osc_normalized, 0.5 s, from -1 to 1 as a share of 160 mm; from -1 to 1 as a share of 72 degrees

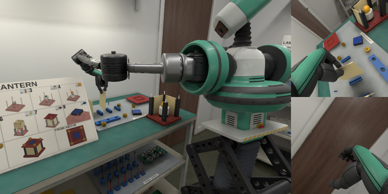R 567 -381 332, 64 -1 -77, 77 0 64, 71, tips 15 4 125, 21 90 125, 4 90 125, -12 90 122, -27 91 109. L 509 478 150, 1 -1 -100, -29 96 -1, 0, tips 14 -43 124, 16 -54 125, 6 -44 68, -10 -40 60, -21 -40 54. Base. Camera -420 633 416, 87 -40 -30, -41 -91 4

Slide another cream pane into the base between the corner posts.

[0.000, 0.000, 0.000, 0.000, 0.000, 0.000, -0.49, 0.000, 0.000, 0.000, 0.000, 0.000, 0.000, 0.000, 0.000, 0.000, 0.000, 0.000, 0.000, 0.000, 0.000, 0.000, -0.268, -0.565, 0.296, -0.033, 0.006, 0.052, 1.00, 0.000, 0.000, 0.000, 0.000, 0.000, 0.000, 0.000, -0.001, -0.027, 0.001, -0.010, -0.018, -0.003, -0.008, -0.019, 0.000, 0.000, 0.000]
